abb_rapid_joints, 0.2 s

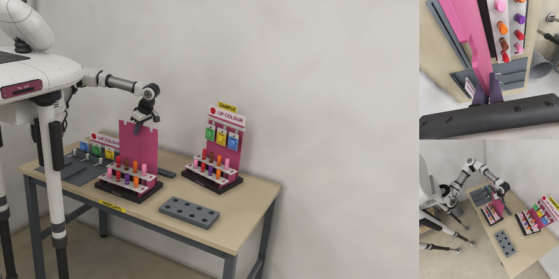R joints -33 110 89 112 75 103 12, 650 -113 259, 1 34 -94, -100 0 -1, 5. Torso joints 675. Base. Camera -721 -1114 948, 84 38 -39, 44 -89 8
MoveAbsJ [-33.3,110.3,88.6,112.2,75.2,102.9,12.3], vmax, fine, tool0;
g_MoveTo 4.8;
Set_torso [675.0];
Set_base [0.0,0.0,0.0];

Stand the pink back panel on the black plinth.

MoveAbsJ [-32.9,110.1,89.1,112.6,75.7,102.5,11.5], vmax, fine, tool0;
g_MoveTo 0.0;
Set_base [0.1,0.0,0.0];
